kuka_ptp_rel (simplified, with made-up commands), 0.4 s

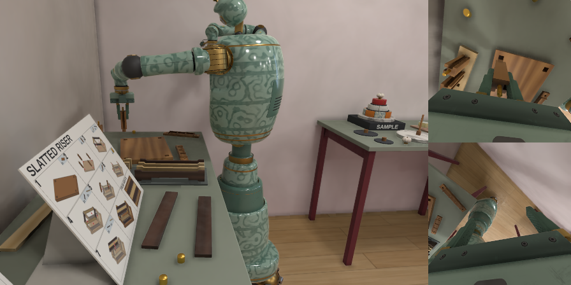R joints 166 62 -147 119 -96 106 -172, 362 -343 372, 0 -1 -100, -1 -100 1, 110. L joints 88 39 -94 80 115 -96 26, 541 251 142, 0 0 -100, -70 -71 0, 27. Torso joints 378. Base. Camera -501 1325 485, 42 -85 -31, -89 -45 4

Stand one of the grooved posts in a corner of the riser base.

R: PTP_REL {A1 -0.01, A2 0.02, A3 -0.03, A4 -0.04, A5 -0.02, A6 0.00, A7 -0.05}
L: PTP_REL {A1 -0.45, A2 -0.35, A3 0.21, A4 -0.22, A5 -0.40, A6 0.36, A7 -1.08}
L: GRIP(0.0)
